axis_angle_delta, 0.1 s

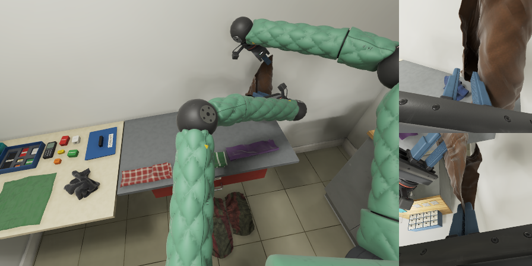R 869 -342 1148, -2 -65 -76, 100 -4 1, 2. L 844 -304 993, 92 34 -18, 28 -92 -27, 22. Base. Camera 145 148 1645, 64 -13 -75, -28 -96 -7

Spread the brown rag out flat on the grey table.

right position: 0.0 0.0 0.0; rotation: -0.09 0.19 -0.98 0.1; gripper: 0.0
left position: 0.0 0.0 0.0; rotation: -0.76 -0.64 -0.14 0.1
base: 0.0 0.0 0.0
